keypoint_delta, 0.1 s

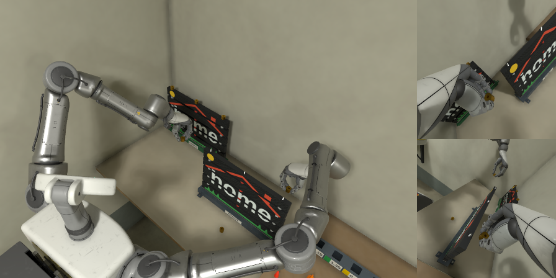R 354 917 727, 0 100 0, -75 -1 67, 12, tips 16 37 135, 27 65 136, 7 64 135, -11 46 60. L -79 913 995, -1 100 -1, -84 -1 -54, 13, tips 16 -35 134, 26 -65 135, 6 -63 135, -11 -47 60. Base. Camera 1270, 3 68 74, 100 -4 0

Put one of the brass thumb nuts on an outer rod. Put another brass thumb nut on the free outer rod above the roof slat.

R500500501490499507508499491t500517494i497488495m500493497r500499501 L536502493516500504489499497t500485495i499509497m500507497r500500500 B500500500
